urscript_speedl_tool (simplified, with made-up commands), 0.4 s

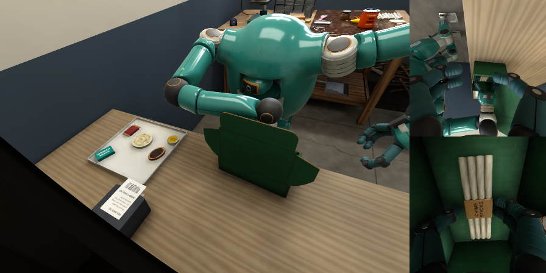R 148 557 439, 0 100 0, 54 0 84, 59, tips 0 -40 145, 12 37 146, -12 37 146. L 397 434 367, -44 86 24, -47 0 -88, 49, tips 0 34 130, 12 -32 130, -12 -32 130. Base. Camera 576, -6 67 74, 100 8 0

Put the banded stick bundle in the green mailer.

right: speedl(in_tool([0.000, 0.010, -0.103, 0.00, 0.00, 0.00]), a=5)
right: rq_move(159)
right: set_thumb([0.000, 0.026, -0.004])
right: set_index([0.000, -0.031, -0.004])
right: set_middle([0.000, -0.032, -0.004])
left: speedl(in_tool([0.000, 0.000, 0.000, 0.00, 0.00, 0.00]), a=5)
left: rq_move(156)
left: set_thumb([0.000, 0.000, 0.000])
left: set_index([0.000, 0.000, 0.000])
left: set_middle([0.000, 0.000, 0.000])
set_base([0.000, 0.000, 0.000])
